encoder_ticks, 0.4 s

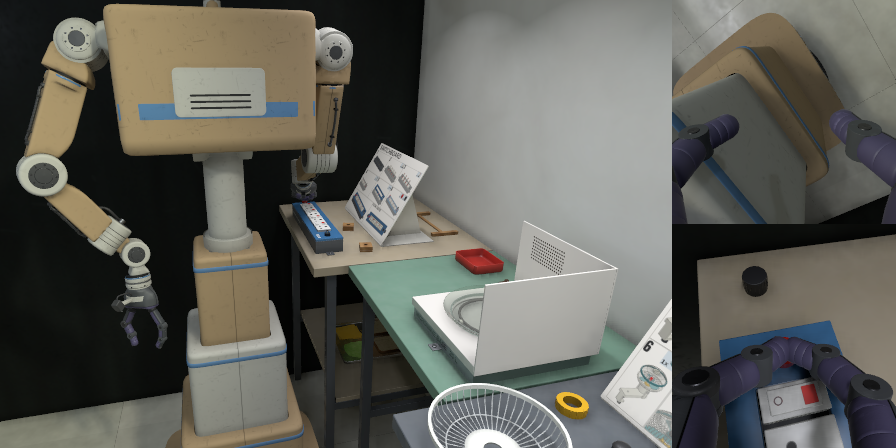R joints 9 -2 -2 65 15 -22 93, 518 -315 934, 76 -19 -62, -24 -97 0, 0, tips 0 -3 144, 0 6 146. L joints -16 27 -67 73 -7 -44 -48, -56 225 755, -17 -2 -98, 53 84 -11, 58, tips 0 38 146, 0 -37 147. Torso joints 753. Base. Camera -1195 49 1454, 91 -26 -34, -27 -96 1
2146,2023,2020,2785,2221,1802,3111,0,0,-3,144,0,6,146,1865,2354,1284,2879,1970,1543,1501,58,0,38,146,0,-37,147,753,0,0,2048

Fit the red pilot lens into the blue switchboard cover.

2110,2022,2017,2874,2230,1742,3092,0,0,30,119,0,-42,104,1864,2355,1283,2880,1970,1542,1501,59,0,38,146,0,-38,147,752,0,0,2048
